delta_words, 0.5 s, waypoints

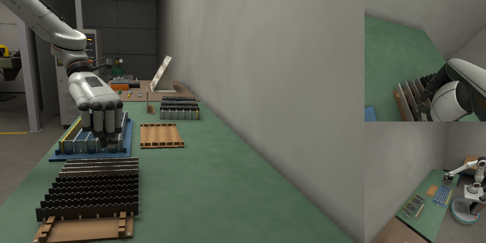R -197 256 695, 2 100 -1, 71 -2 -70, 0, tips 22 50 175, 23 79 177, 9 61 105, -15 57 93, -30 56 84. Base. Camera 344, 1 26 96, 100 -2 0

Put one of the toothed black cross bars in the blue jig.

R right 10 near 80 cw 14t499499501i499504501m500500501r500500501l500500501 B500500500
